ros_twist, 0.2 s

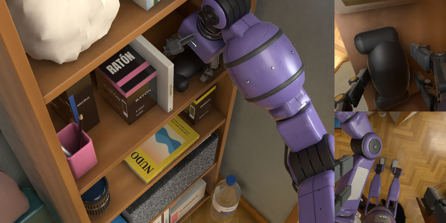R 420 33 594, 0 0 -100, 0 -100 0, 128. L 710 365 302, 20 20 -96, 68 68 28, 80. Camera 30 404 1267, 49 1 -87, 3 -100 0

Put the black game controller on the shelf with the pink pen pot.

right_twist: {linear: {x: 0.000, y: 0.000, z: 0.000}, angular: {x: 0.00, y: 0.00, z: 0.00}}
right_gripper: {position: 0.128}
left_twist: {linear: {x: -0.002, y: 0.001, z: 0.002}, angular: {x: 0.01, y: 0.00, z: -0.02}}
left_gripper: {position: 0.080}
